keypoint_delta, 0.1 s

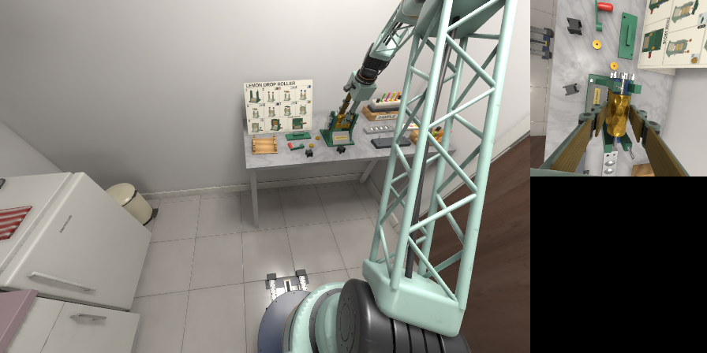R 450 588 955, -3 97 26, -12 -26 96, 52. Base. Camera 741, 0 76 65, 100 0 0

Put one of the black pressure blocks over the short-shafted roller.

R500496499 B500500500
